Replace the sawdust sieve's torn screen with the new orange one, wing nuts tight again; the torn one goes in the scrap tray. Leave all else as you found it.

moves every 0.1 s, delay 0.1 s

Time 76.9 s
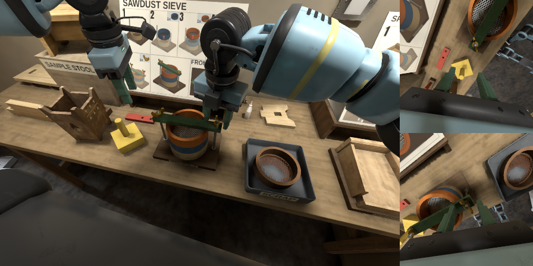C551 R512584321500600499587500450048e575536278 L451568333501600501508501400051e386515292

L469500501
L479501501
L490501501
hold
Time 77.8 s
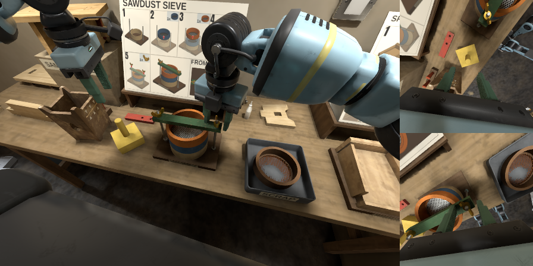C551 R512585321500600500587500450048e576537277 L436568334501600501508501400051e376521286

R500500500500500500460
R500500500500500500470
R499500500
hold
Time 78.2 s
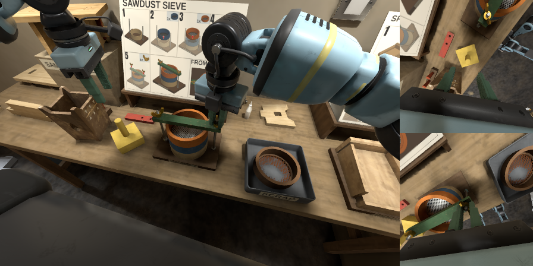C551 R512585321500600500587500450015e576537277 L436568334501600501508501400051e376521286

R499500500500510500500
R499500500500527500500
R499500500500539500500
R500500499500544500500
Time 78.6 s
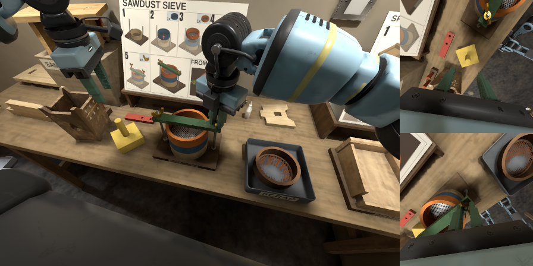C551 R512585321500600500570500429015e576537277 L436568334501600501508501400051e376521286

R500500499500544500500
R500500499500544500500
R500500499500544500500
R500500499500545500500
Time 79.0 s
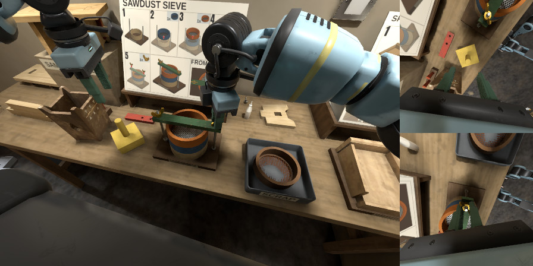C551 R512585321500600500512500401015e576536277 L436568334501600501508501400051e376521286

R500500499500535500500
R500500499499517500500
R500500499499506500500
hold
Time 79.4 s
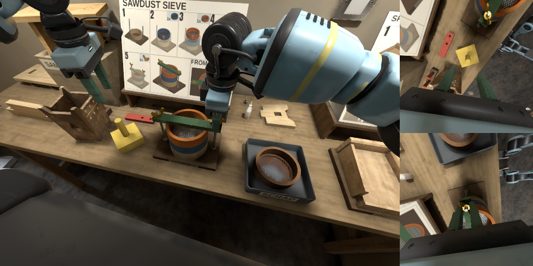C551 R512585321500600500474500403016e576536277 L436568334501600501508501400051e376521286

hold
R500500499500502500534
hold
R500500499
hold
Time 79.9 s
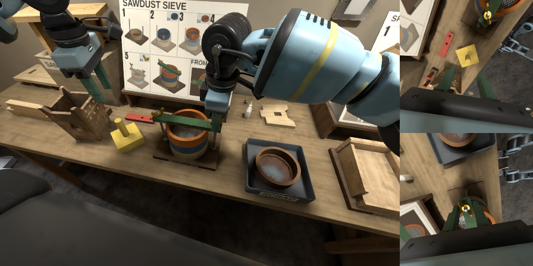C551 R512585321500600501473500404038e576536277 L436568334501600501508501400051e376521286

hold
hold
R500495501
R500487501
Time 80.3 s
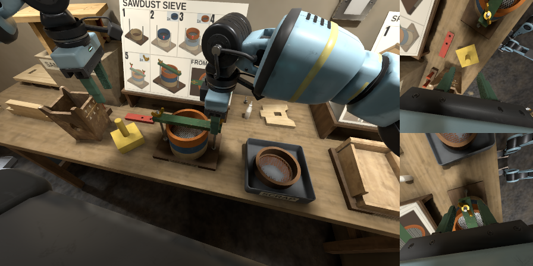C551 R512584321500600500472500404050e576536277 L436568334501600501508501400051e376521286

R499477501
R499467500
R508467496
R523477490
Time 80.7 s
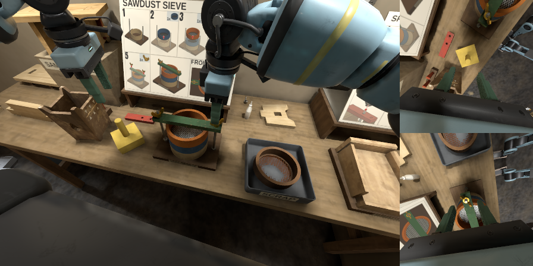C551 R512573321500600500473500404050e575531277 L436568334501600501508501400051e376521286

R536487486e535491488
R544495483
R545499481
R542501482
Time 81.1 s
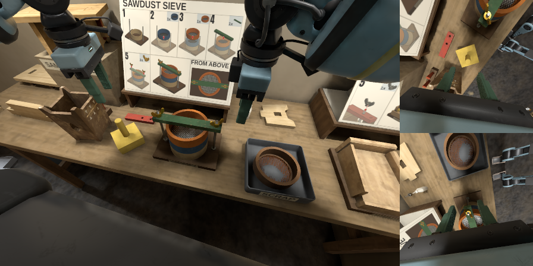C551 R526568316500600501473501404050e589527272 L436568334501600501508501400051e376521286

R534500486
R526500491
R515500495
hold
